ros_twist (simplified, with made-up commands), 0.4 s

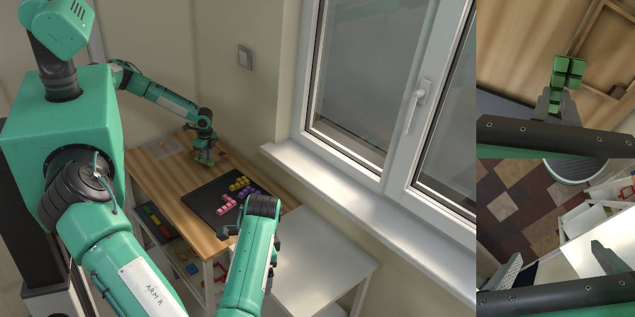R 440 -235 294, 0 0 -100, 0 100 0, 110. L 441 557 70, 0 0 -100, 75 66 0, 17. Base. Camera 231 -841 1129, 20 77 -60, 97 -25 0

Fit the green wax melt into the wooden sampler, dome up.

right_twist: {linear: {x: 0.000, y: 0.000, z: 0.000}, angular: {x: 0.00, y: 0.00, z: 0.00}}
right_gripper: {position: 0.110}
left_twist: {linear: {x: -0.022, y: 0.151, z: -0.019}, angular: {x: -0.01, y: 0.02, z: -0.59}}
left_gripper: {position: 0.014}
cmd_vel: {linear: {x: 0.000, y: 0.000}, angular: {z: 0.000}}
